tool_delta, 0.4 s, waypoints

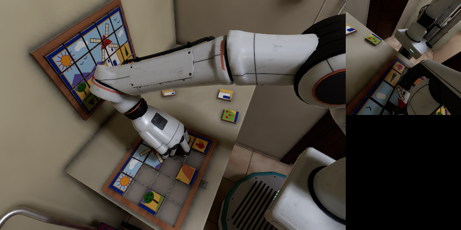R -59 558 299, -8 99 6, 90 10 -43, 59, tips 21 27 176, 34 107 178, 9 106 178, -14 58 88, -31 56 80. Base. Camera 1437, -6 79 60, 100 8 0

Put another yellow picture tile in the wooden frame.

R500484498506500501501t500500500i500500500m500499500r500500505l501500504 B500500500
